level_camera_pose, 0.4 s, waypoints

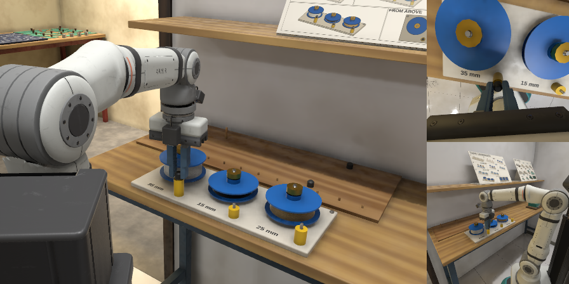R -62 378 745, 0 100 0, 95 0 -32, 15. Base. Camera 438, 1 38 92, 100 -3 0
R484594436500600500595500468015 B500500500

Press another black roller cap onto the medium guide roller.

R489589440501600501594499466029
